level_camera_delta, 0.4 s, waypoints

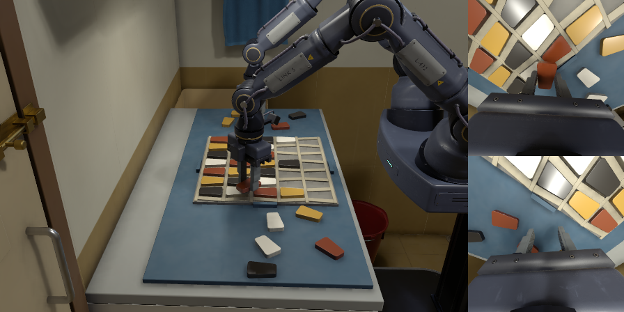R 58 583 1327, 0 100 0, -82 0 -57, 48. L 27 580 929, -1 100 0, 63 1 -78, 35. Base. Camera 650, -1 48 88, 100 2 0

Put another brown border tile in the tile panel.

R419505572500586501499 L604503556500575499490
